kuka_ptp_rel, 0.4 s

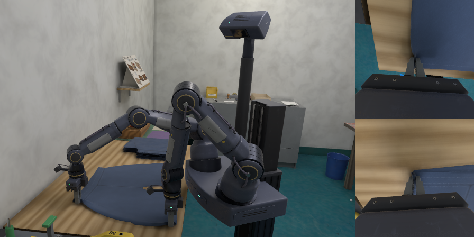R joints -4 76 -16 43 -5 61 26, 664 -193 16, 0 0 -100, -40 -92 0, 7. L joints -29 52 -10 128 -56 13 55, 311 82 15, 0 0 -100, -39 -92 0, 4. Torso joints 553. Base. Camera 634 986 716, -33 -90 -26, -94 34 4

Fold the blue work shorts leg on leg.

R: PTP_REL {A1 -0.88, A2 -2.03, A3 -0.27, A4 2.02, A5 -0.26, A6 -0.44, A7 0.28}
R: GRIP(5.6)
L: PTP_REL {A1 2.84, A2 -4.85, A3 5.17, A4 0.93, A5 1.37, A6 5.62, A7 -1.51}
L: GRIP(6.0)
